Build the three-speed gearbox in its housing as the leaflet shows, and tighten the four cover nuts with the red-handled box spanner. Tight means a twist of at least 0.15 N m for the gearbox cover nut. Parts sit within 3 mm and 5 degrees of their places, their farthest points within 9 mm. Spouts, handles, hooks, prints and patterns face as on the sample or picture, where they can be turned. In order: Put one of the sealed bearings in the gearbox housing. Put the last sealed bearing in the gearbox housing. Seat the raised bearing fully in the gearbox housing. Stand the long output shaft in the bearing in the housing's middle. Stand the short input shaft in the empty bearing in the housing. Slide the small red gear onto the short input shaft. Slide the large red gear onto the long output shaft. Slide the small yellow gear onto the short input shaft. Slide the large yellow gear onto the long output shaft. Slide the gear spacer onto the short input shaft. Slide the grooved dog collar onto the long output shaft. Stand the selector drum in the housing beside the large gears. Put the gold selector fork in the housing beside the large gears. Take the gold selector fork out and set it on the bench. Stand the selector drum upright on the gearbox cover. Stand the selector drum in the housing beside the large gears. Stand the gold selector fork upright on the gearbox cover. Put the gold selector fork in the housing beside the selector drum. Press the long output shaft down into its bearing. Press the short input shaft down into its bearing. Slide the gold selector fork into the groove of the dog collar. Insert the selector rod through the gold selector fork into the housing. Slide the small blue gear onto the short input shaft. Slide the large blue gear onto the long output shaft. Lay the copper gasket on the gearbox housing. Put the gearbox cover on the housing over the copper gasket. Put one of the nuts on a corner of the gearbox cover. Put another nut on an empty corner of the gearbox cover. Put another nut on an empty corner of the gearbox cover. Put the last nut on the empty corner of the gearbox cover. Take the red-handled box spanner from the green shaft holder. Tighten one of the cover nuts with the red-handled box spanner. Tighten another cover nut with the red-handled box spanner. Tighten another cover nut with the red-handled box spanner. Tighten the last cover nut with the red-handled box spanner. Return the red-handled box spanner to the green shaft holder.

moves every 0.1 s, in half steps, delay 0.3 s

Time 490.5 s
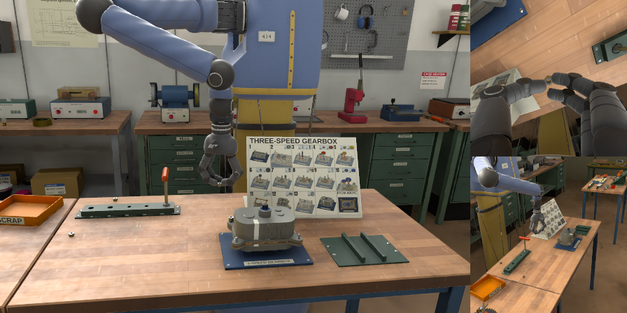C518 R494610514500600501408500540003t500485659i515514661m485508659e396479535

R599484429497526499500e592500448
R603486431497524499500e593502452
R604492440498522501500e598510456
R604500447500520500500e598512460
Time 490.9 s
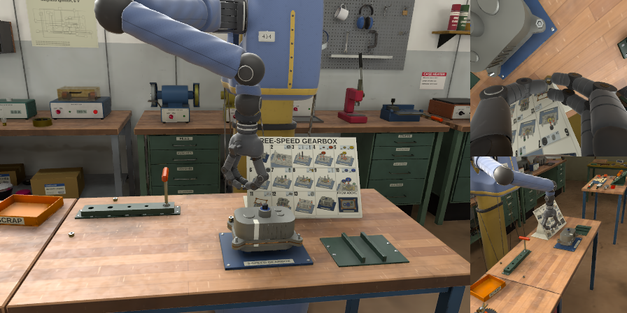C518 R515606497500600501419499559003t500485659i515514661m485508659e415478522

R595514463499516498500
R578528481497510499500
R548542493
R520552501
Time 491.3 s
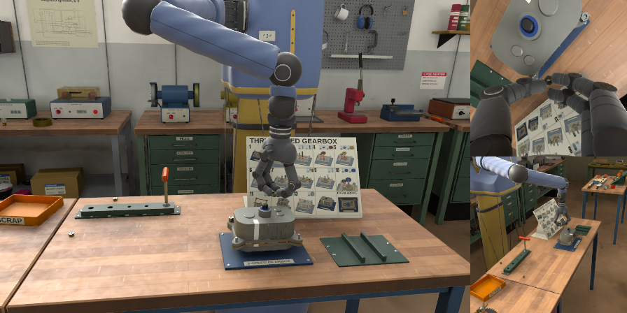C518 R537606484500600502430499571003t500485659i515514661m485508659e438479511

R503544505
R499522503
R501508502
hold
